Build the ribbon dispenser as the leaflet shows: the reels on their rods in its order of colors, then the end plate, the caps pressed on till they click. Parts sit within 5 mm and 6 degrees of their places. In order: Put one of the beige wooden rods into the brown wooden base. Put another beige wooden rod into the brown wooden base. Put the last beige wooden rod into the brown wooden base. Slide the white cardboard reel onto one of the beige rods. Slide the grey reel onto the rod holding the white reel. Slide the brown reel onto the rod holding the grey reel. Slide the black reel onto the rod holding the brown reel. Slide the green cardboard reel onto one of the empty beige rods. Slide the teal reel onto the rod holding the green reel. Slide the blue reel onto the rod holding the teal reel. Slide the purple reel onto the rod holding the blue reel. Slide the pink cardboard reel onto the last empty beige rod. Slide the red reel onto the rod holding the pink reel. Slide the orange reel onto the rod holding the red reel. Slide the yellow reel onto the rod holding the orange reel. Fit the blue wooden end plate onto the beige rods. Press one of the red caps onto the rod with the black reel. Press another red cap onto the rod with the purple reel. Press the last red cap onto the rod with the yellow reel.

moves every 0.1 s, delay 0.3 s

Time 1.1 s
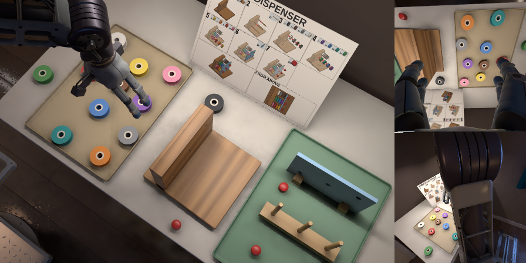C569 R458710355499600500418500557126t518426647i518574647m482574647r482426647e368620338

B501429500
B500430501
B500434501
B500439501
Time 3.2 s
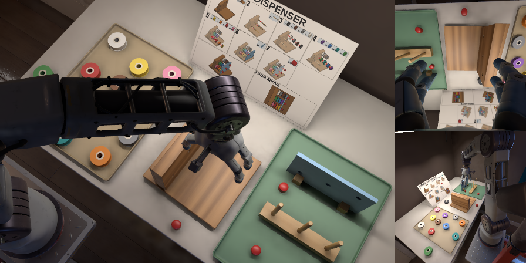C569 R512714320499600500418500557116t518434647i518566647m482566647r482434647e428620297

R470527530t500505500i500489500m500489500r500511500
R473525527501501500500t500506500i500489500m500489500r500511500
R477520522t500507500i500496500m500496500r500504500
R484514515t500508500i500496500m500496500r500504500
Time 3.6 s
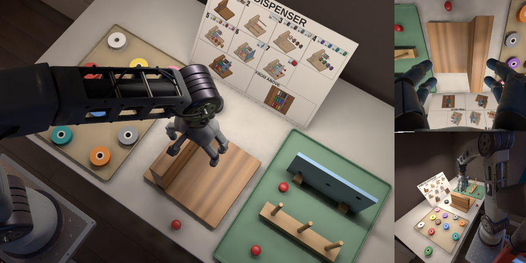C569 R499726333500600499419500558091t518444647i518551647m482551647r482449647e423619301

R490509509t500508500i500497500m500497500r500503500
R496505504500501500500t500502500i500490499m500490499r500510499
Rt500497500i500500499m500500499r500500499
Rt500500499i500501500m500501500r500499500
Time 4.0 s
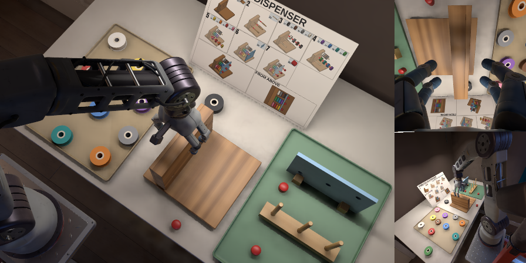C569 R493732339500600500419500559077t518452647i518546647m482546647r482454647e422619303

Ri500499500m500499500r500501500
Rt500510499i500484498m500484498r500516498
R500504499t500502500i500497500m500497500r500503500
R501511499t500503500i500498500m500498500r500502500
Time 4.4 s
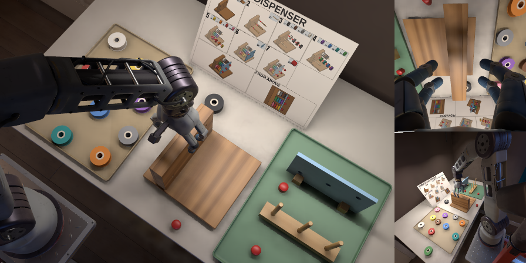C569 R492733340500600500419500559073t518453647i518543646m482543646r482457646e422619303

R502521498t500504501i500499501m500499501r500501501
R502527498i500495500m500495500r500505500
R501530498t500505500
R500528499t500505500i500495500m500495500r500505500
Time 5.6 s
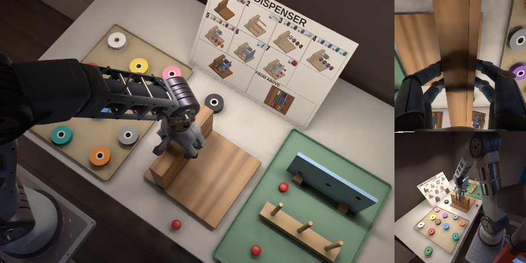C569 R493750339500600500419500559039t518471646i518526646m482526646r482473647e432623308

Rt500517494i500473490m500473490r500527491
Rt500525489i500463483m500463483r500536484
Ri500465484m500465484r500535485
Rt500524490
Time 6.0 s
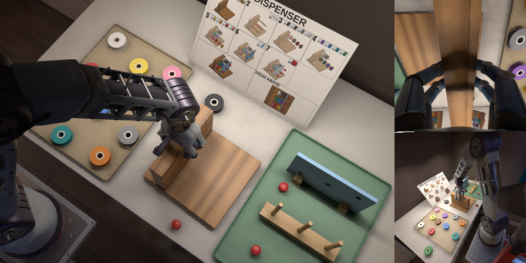C569 R493750339500600501419500559035t518474647i518525646m482525646r482474646e432623308

Rr500534485
hold
hold
R499499501
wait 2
R499497501499500499500
R499495502499501499500
R498491504498502498500
R498488506498504497500
R496488508498507497500
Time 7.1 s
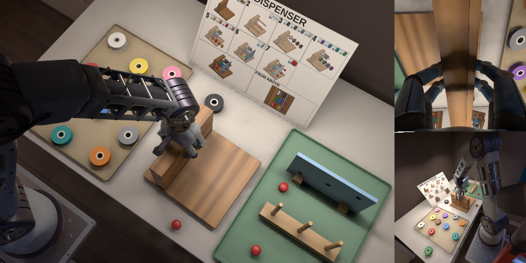C569 R493750339500600500419500559033t518475646i518524646m482524646r482474646e432623308

R496492510499510498500
R496492510500509499500
R497496507500506500500
R498500504501503501500
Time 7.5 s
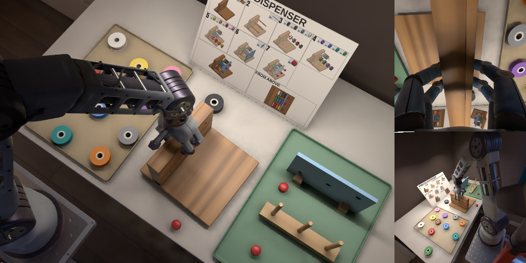C569 R491748341503600498423503564033t518475646i518524646m482524646r482474646e429622308

R500503501501501501500
R500501499501501501500
R500500499
hold
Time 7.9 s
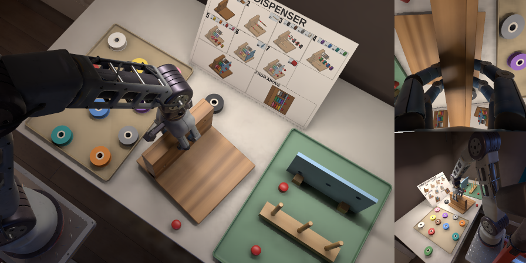C569 R490749344501600499429502571033t518475646i518524646m482524646r482474646e430622310

hold
R500502499501500501500t500517494i500472489m500472489r500526490
R500501499t500506499i500490498m500490498r500509498
Rt500499500i500500501m500500501r500500501
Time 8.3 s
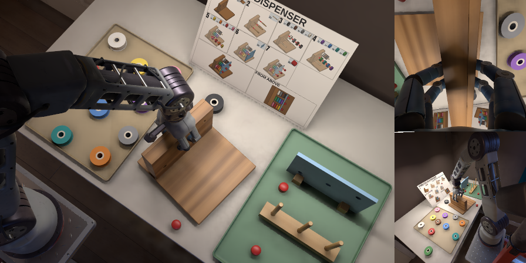C569 R490750344501600499430501571033t518475646i518525646m482525646r482475646e430623310

Ri500500499m500500499r500499500
Rt500499499i500500499m500500499
Rt500499500i500500499m500500499r500499499
Rt500497500i500502500m500502500r500497500
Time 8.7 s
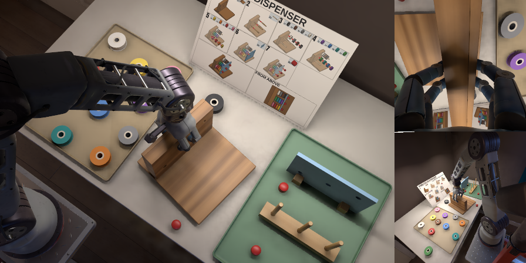C569 R490750344500600500430500571037t518474646i518527647m482527647r482474647e431623310

R500500500t500493501i500507500m500507500r500492500
R500496500i500508500m500508500
R500490500i500505500m500505500
R500479500t500498500
R501471499
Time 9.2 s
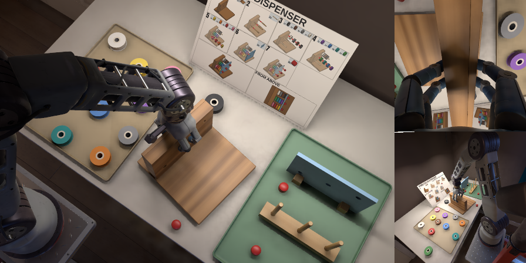C569 R490750344500600500430500571043t518470646i518530647m482530647r482471646e431623310

R502468497502503502500
R504473494504506505500
R508481490506509508500
R511490487507511509500
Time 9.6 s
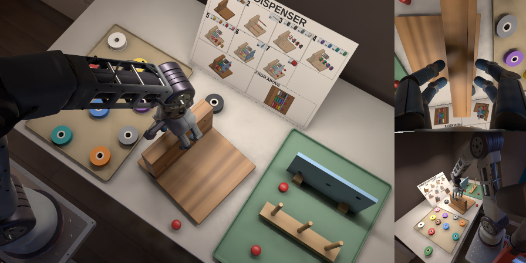C569 R490741344500600501430499572053t518466646i518535647m482535647r482466646e425620306

R513497485508513510500
R513501483509514511500
R514504483509515512500
R514505483509514511500
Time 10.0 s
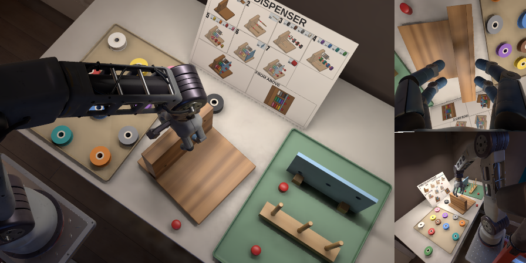C569 R493733340490599510441486580053t518466646i518535647m482535647r482466646e428621302

R513507483509514511500
R513507482509514511500
R513507483509515511500
R513507484509515511500
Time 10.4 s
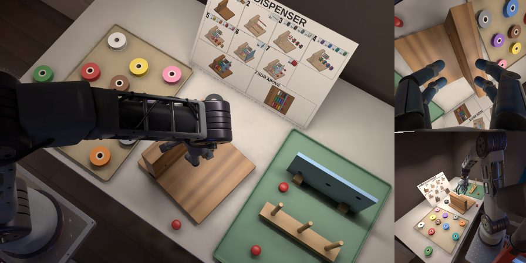C569 R499735334478594527463467587053t518466646i518535647m482535647r482466646e438624299

R512507483509514511500
R513508483509514511500
R512508483509514511500
R512508484510514511500
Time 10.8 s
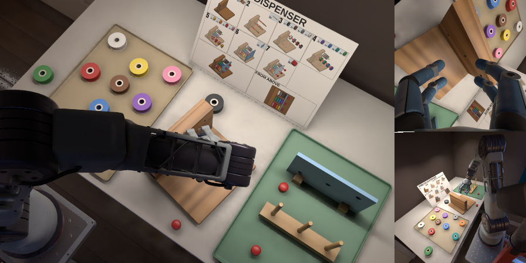C569 R503737328471586542485453587053t518466646i518535647m482535647r482466646e446628294

R512508484510514511500
R512509484509515511500
R512509484509515511500
R512508484509514511500
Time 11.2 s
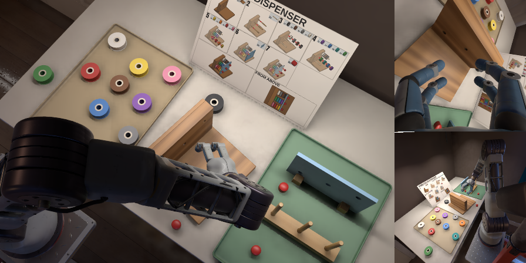C569 R508740322468575559510441580053t518466646i518535647m482535647r482466646e456633287

R512509485509514511500
R511509485509514511500
R512509485509514511500
R512509485509515511500
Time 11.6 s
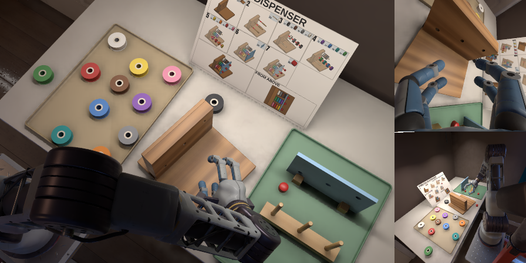C569 R514743316471561574536435567053t518466646i518535647m482535647r482466646e464640279

R511509485509515511500
R511509485510515511500
R512509485510514511500
R512509485509514511500
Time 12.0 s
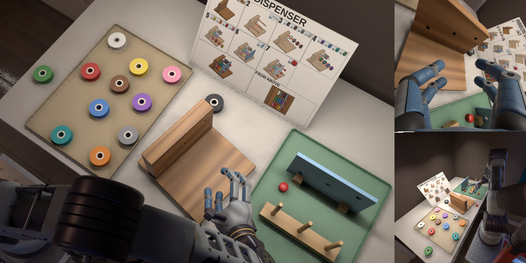C569 R519746310479547586558435549053t518466646i518535647m482535647r482466646e470648271

R511509486509514510500
R511509486509515510500
R511509486509515511500
R512509487509514511500
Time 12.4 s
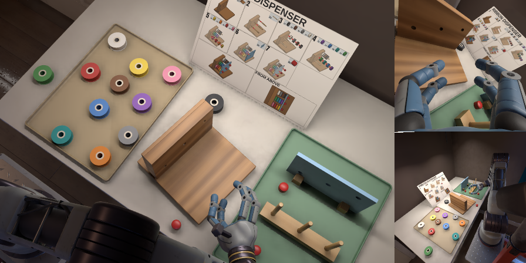C569 R524749304491532594576441527053t518466646i518535647m482535647r482466646e475655263

R512510487509514511500
R512509487509515511500
R511509487509515511500
R512509488510515511500
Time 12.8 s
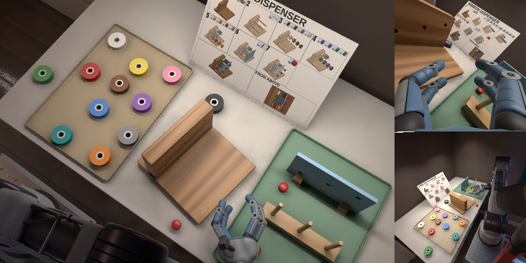C569 R530752298507519598588452503053t518466646i518535647m482535647r482466646e477662256

R513510488510515511500
R513509488509514511500
R513509489509514511500
R513508491509514511500
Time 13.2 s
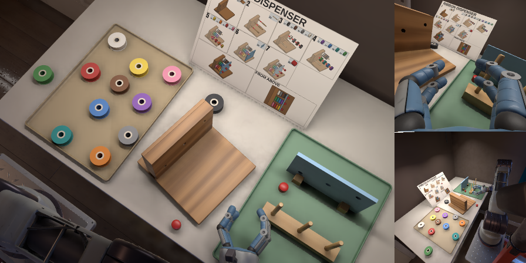C569 R535756293525509596592468479053t518466646i518535647m482535647r482466646e479668251

R513508493508514510500
R512507496507512509500
R509505499505509507500
R506502500504506504500
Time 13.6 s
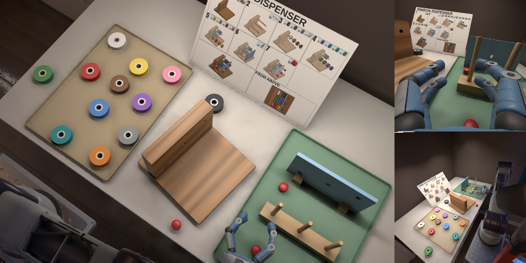C569 R542759288545501589589489455053t518466646i518535647m482535647r482466646e481673248

R503500500502503502500
hold
hold
hold
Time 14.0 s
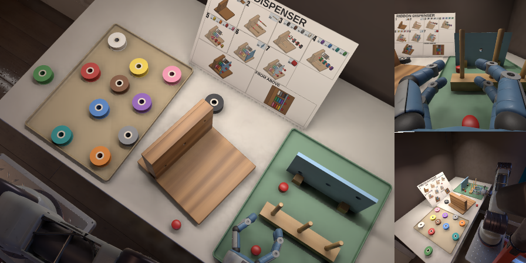C569 R546761287555500584584499445053t518466646i518535647m482535647r482466646e481673249

R502500503t500503500i500497500m500496500r500503500
R505500507t500505500i500495500m500495500r500504500
R510500513i500495500m500495500r500504500
R512500516t500505500i500495500m500495500r500504500
R512501516t500505500i500495500m500495500r500504500
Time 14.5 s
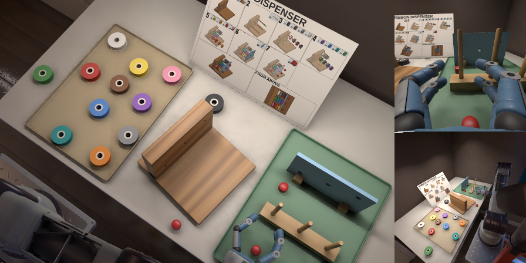C569 R547761288555500583583500445050t518467646i518534647m482533647r482467646e482673250

R510500514t500505500i500495500m500495500r500504500
R507500510t500505500i500495500m500495500r500504500
R504500507t500505500i500495500m500495500r500504500
Rt500505500i500495500m500495500r500504500
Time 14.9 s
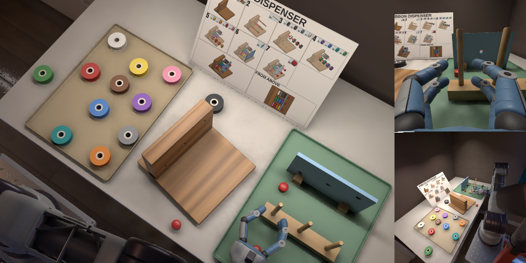C569 R551761293555500583583500445040t518473646i518528647m482528647r482471646e484674254

R501500501t500505500i500495500m500495500r500504500
Rt500505500i500495500m500495500r500504500
Rt500505500i500495500m500495500r500504500
Rt500505500i500495500m500495500r500504500
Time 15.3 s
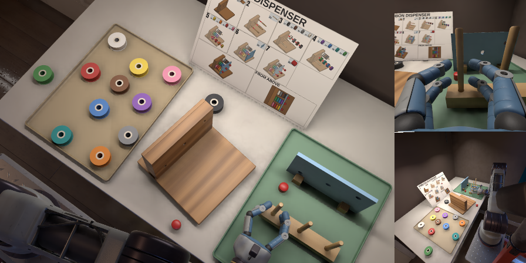C569 R553761296555500583583500445027t518479646i518522647m482522647r482476646e485674256

Rt500505500i500495500m500495500r500504500
Rt500505500i500495500m500495500r500504500
Rt500505500i500495500m500495500r500504500
Rt500499500i500499500m500494500r500504501
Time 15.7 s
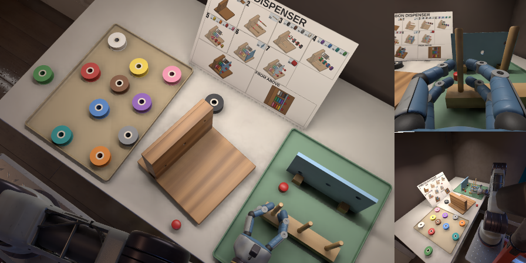C569 R553761296555500583583500445015t518485646i518517647m482516647r482480646e485674256

Rm500500499r500504500
Rt500500499m500500499r500504500
Rr500505500
Rt500501500r500502500
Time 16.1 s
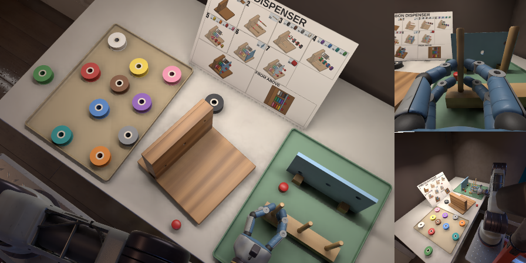C569 R553761296555500583583500445009t518488647i518514647m482513648r482485646e485674256

R500496500t500504499i500494498m500494498r500504498
R500491500t500506498i500490496m500490496r500508496
R500483500
R500476500
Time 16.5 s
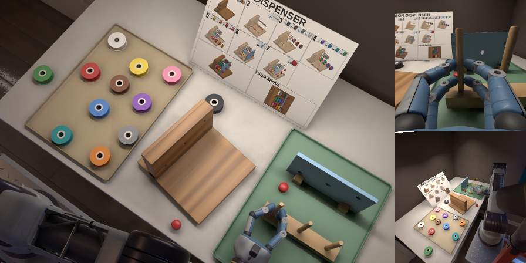C569 R553761296555500583583500445010t518487647i518514647m482514647r482488647e485674256

R499474500500499503500m500492497
R497477501500498506500i500492497
R494484501501497511500r500507497
R492491501502495515500
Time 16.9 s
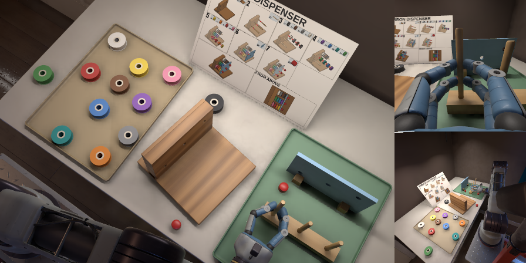C569 R553755296555500583583500445008t518488647i518512646m482512646r482488646e482669257

R491497501502495517500
R490499502501495518500
R489501502500496519500
R489502502499496520500
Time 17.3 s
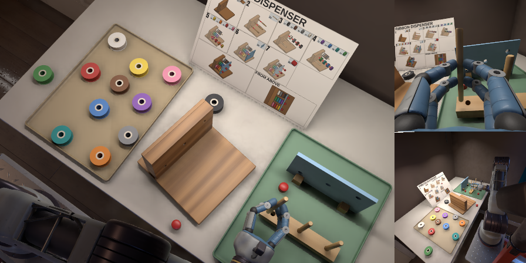C569 R550748297551506586585513448008t518488647i518512646m482512646r482488646e477661258

R489502502499497520500
R490502502498498519500
R489502502497498519500
R489503502497499520500
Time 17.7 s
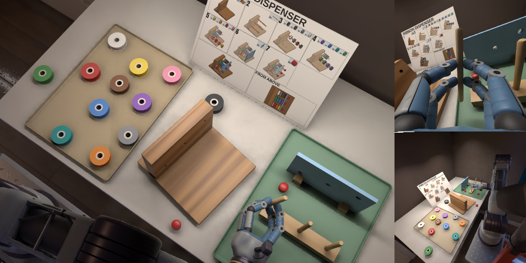C569 R546748298542518589581536454008t518488647i518512646m482512646r482488646e474656259

R489502502496500520500
R489502502496500519500
R489502503495501519500
R490503503494501519500
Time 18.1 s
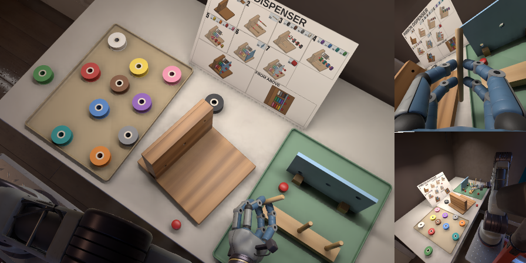C569 R541750299533532589569556454008t518488647i518512646m482512646r482488646e471652261

R489503503493502518500
R489503502493503518500
R489503503492504518500
R489503503491504517500
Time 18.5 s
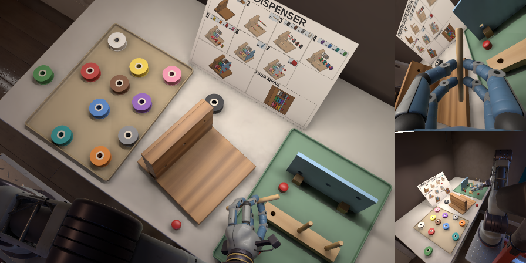C569 R536751300523546586551569449008t518488647i518512646m482512646r482488646e468648264

R488503503491504516500
R489503503490505516500
R489503504489506516500
R488503504489507515500
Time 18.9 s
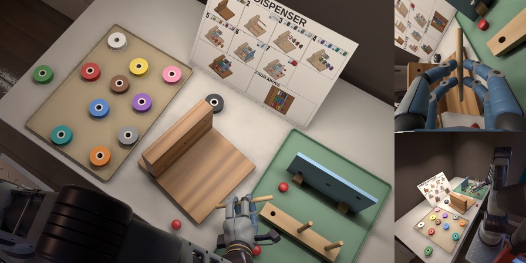C569 R531753301514560579530574439008t518488647i518512646m482512646r482488646e465644268

R488503504489508514500
R488504504488508514500
R487503504488509513500
R487504504487510512500t500506497
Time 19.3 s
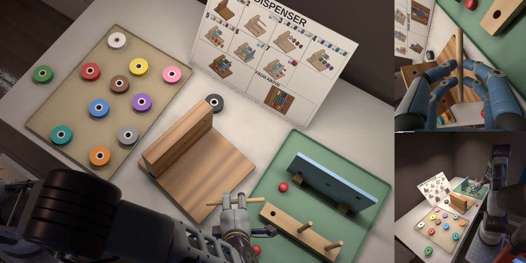C569 R526755302505573568508568427008t518488647i518512646m482512646r482488646e462640273

R487503504487510510500
R487504505486510510500
R486504505486511509500
R486505506486512508500
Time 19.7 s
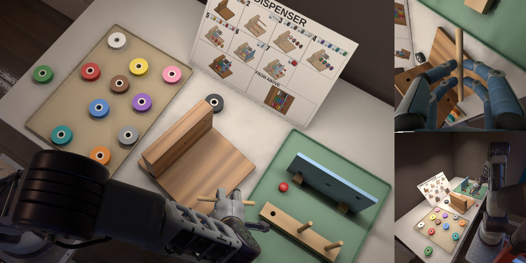C569 R520757303498584555486554417007t518489646i518512646m482512646r482488646e458636279

R485505505486512506500
R485504506486512505500
R483505506486513504500
R483505507486514502500
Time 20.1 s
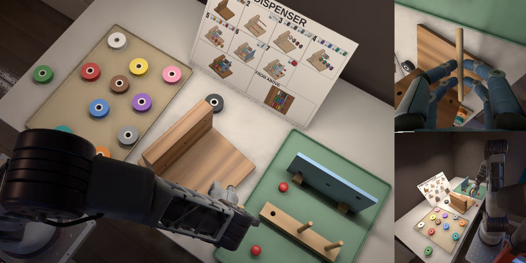C569 R514759304494592538466534412007t518489646i518512646m482512646r482488646e454633285

R482505507486515501500
R482505508487515500500
R483505508489514498500
R485504508491512497500
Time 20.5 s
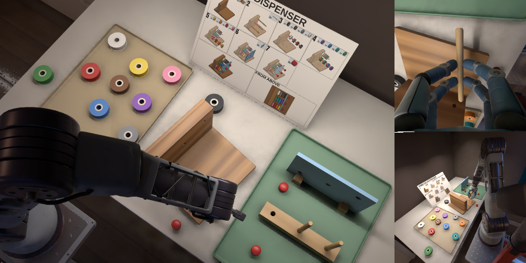C569 R508762306494598519449514415007t518489646i518512646m482512646r482488646e450630291

R488502506493509497500
R492502505496506498500
hold
hold
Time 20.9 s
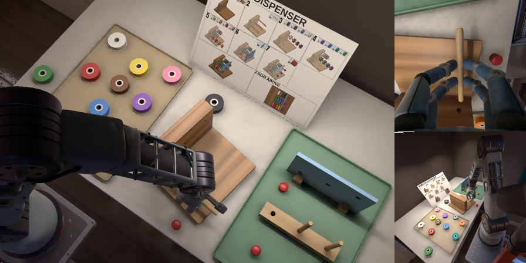C569 R501764308498600504433502426007t518489646i518512646m482512646r482488646e445627297

hold
R499499501r500506498
R497499503
R494498506
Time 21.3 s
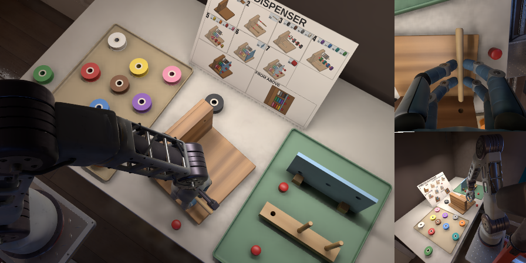C569 R499764309500600500429500429007t518489646i518512646m482512646r482488646e443627299

R492498509
R491498510
R491499509
R492499508
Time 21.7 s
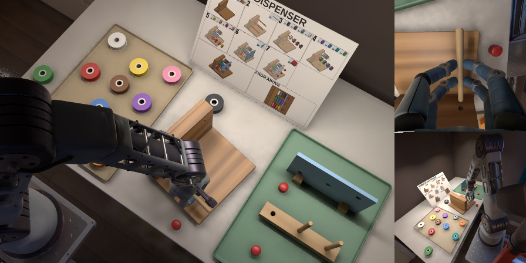C569 R497764311500600500429500429007t518489646i518512646m482512646r482488646e442626299

R492500508
R492500509
R491500510
R491500510
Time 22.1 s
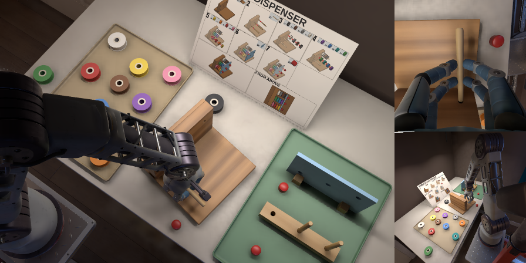C569 R494763315500600500429500429007t518489646i518512646m482512646r482488646e440625301

R491500509
R493500506
R496500504
R498500502
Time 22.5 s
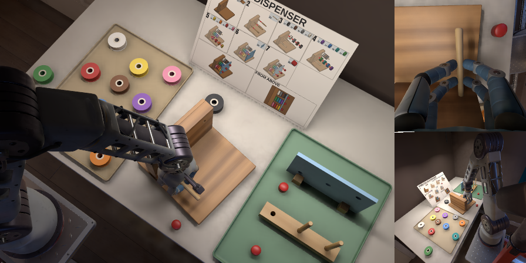C569 R490763319500600500429500429007t518489646i518512646m482512646r482488646e438624302

hold
hold
hold
R500500501t500503499i500496499m500496499r500503499
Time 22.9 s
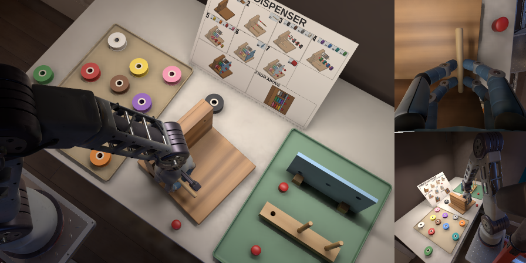C569 R488763320500600500429500429007t518489646i518512646m482512646r482488646e436624303

Rt500501500i500499500m500499500r500501500
Rt500499500i500501500m500501500r500499500
hold
Rt500499500i500501500m500501500r500499500
Rt500499500r500498500
